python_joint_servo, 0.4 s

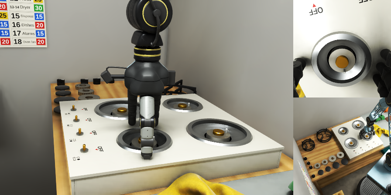R joints 35 33 7 127 -10 20 -74, 507 -245 82, 1 0 -100, 58 82 1, 148, tips 0 -88 175, 30 86 178, 0 83 178, -30 82 179. Torso joints 588. Camera 110 -737 365, 60 74 -30, 78 -62 4
arm.servo_j([0.612, 0.572, 0.124, 2.216, -0.180, 0.349, -1.296])
arm.gripper.move(0.148)
arm.move_thumb(0.000, -0.088, 0.175)
arm.move_index(0.030, 0.086, 0.178)
arm.move_middle(0.000, 0.083, 0.178)
arm.move_ring(-0.030, 0.082, 0.179)
torso.move(0.588)

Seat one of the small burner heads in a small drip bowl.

arm.servo_j([0.615, 0.560, 0.128, 2.217, -0.178, 0.359, -1.298])
arm.gripper.move(0.144)
arm.move_thumb(0.000, -0.085, 0.175)
arm.move_index(0.030, 0.083, 0.178)
